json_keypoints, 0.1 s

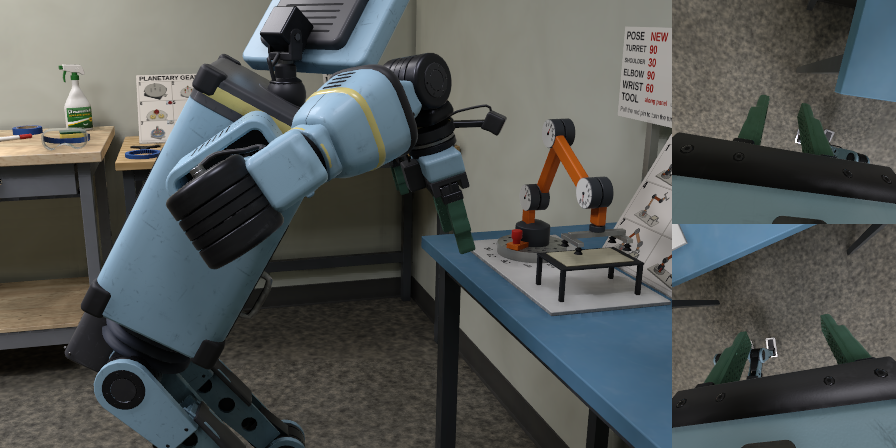R 357 -397 215, 29 4 -95, 5 -100 -3, 82. L 394 439 88, 26 4 -97, 8 -100 -2, 35. Base. Camera 152 -1373 500, 4 96 -27, 100 -5 -1
{"right": {"points": [321.6, -402.0, 329.2, 354.6, -345.8, 216.3, 359.4, -447.6, 213.0]}, "left": {"points": [363.1, 433.7, 203.9, 396.2, 411.3, 87.4, 391.7, 465.9, 88.5]}, "base": [0.0, 0.0, 0.000]}

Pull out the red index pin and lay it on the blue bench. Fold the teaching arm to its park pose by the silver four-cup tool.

{"right": {"points": [325.2, -405.1, 314.2, 365.5, -349.0, 203.6, 371.4, -450.8, 201.2]}, "left": {"points": [360.7, 428.8, 193.1, 402.1, 408.5, 79.0, 396.6, 463.1, 80.5]}}
